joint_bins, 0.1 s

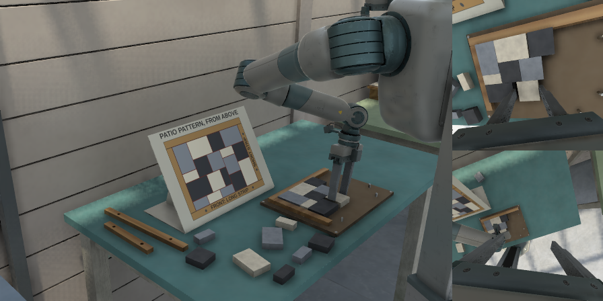R joints 107 38 -84 117 -71 98 -99, 499 -160 1358, 0 0 -100, 0 -100 0, 128. L joints 70 12 -115 111 -112 80 134, 376 28 922, -8 16 -98, 45 -88 -18, 62. Torso joints 938. Base. Camera -786 847 1628, 87 -32 -38, -35 -94 1

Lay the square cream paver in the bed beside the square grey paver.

128 128 128 128 128 128 128 255 128 129 128 129 128 128 128 123 128 128 128 128
